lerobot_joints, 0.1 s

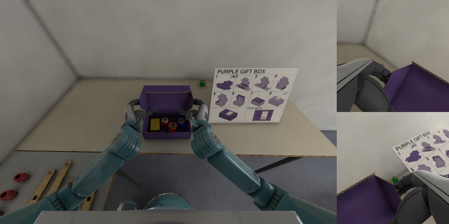R joints 21 20 -47 128 -33 -77 126, 505 -84 956, 73 55 -41, 61 -79 3, 79, tips 15 0 125, 21 94 125, 4 93 125. L joints 18 21 -43 130 -33 -75 124, 504 101 957, 74 -53 -40, -59 -81 -3, 79, tips 15 0 124, 21 -95 125, 4 -93 125. Torso joints 283. Base. Head 0 50. Camera 155 0 1334, 64 0 -77, 0 -100 0
{"right_j1.pos": 21.1, "right_j2.pos": 20.0, "right_j3.pos": -46.8, "right_j4.pos": 128.5, "right_j5.pos": -33.5, "right_j6.pos": -76.6, "right_j7.pos": 125.7, "right_grip.pos": 82, "right_thumb_x.pos": 15.1, "right_thumb_y.pos": -0.1, "right_thumb_z.pos": 124.5, "right_index_x.pos": 20.6, "right_index_y.pos": 94.4, "right_index_z.pos": 124.7, "right_middle_x.pos": 3.6, "right_middle_y.pos": 92.9, "right_middle_z.pos": 125.2, "left_j1.pos": 18.1, "left_j2.pos": 20.6, "left_j3.pos": -43.2, "left_j4.pos": 130.1, "left_j5.pos": -33.2, "left_j6.pos": -74.9, "left_j7.pos": 124.3, "left_grip.pos": 82, "left_thumb_x.pos": 14.6, "left_thumb_y.pos": -0.1, "left_thumb_z.pos": 124.1, "left_index_x.pos": 20.9, "left_index_y.pos": -94.9, "left_index_z.pos": 125.3, "left_middle_x.pos": 4.2, "left_middle_y.pos": -93.3, "left_middle_z.pos": 125.3, "t1.pos": 283.0, "forward.pos": 0.0, "left.pos": 0.0, "turn_left.pos": 0.0, "pan.pos": 0.0, "tilt.pos": 50.0}

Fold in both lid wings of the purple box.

{"right_j1.pos": 21.7, "right_j2.pos": 28.0, "right_j3.pos": -44.7, "right_j4.pos": 131.1, "right_j5.pos": -22.7, "right_j6.pos": -67.8, "right_j7.pos": 123.8, "right_grip.pos": 80, "right_thumb_x.pos": 15.5, "right_thumb_y.pos": 0.3, "right_thumb_z.pos": 124.5, "right_index_x.pos": 21.6, "right_index_y.pos": 90.4, "right_index_z.pos": 125.7, "right_middle_x.pos": 3.5, "right_middle_y.pos": 92.6, "right_middle_z.pos": 125.2, "left_j1.pos": 19.2, "left_j2.pos": 29.4, "left_j3.pos": -41.4, "left_j4.pos": 132.5, "left_j5.pos": -21.8, "left_j6.pos": -66.8, "left_j7.pos": 123.1, "left_grip.pos": 80, "left_thumb_x.pos": 14.7, "left_thumb_y.pos": -0.2, "left_thumb_z.pos": 124.1, "left_index_x.pos": 21.1, "left_index_y.pos": -90.9, "left_index_z.pos": 126.3, "left_middle_x.pos": 4.2, "left_middle_y.pos": -92.7, "left_middle_z.pos": 125.3, "t1.pos": 282.8, "forward.pos": -0.1, "left.pos": 0.0, "turn_left.pos": 0.0, "pan.pos": 0.2, "tilt.pos": 50.0}
